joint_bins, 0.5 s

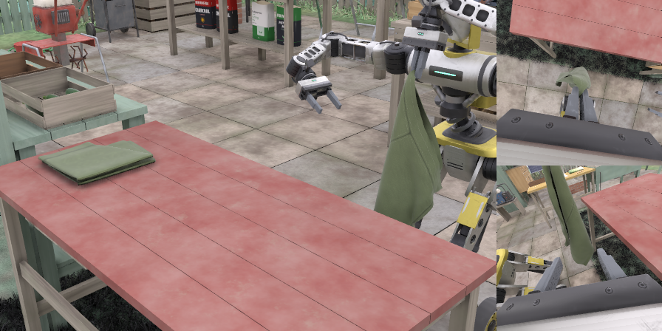R joints 76 93 -78 113 150 -60 -76, 370 -258 965, 19 87 -46, 98 -21 0, 66. L joints 129 26 -83 99 111 -103 73, 387 71 1140, 31 1 -95, -5 -100 -2, 5. Torso joints 319. Base. Camera 1834 1009 1609, -60 -69 -40, -74 67 -3

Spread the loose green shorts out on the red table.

124 127 124 129 132 132 119 154 131 129 124 129 131 130 92 0 128 128 128 128
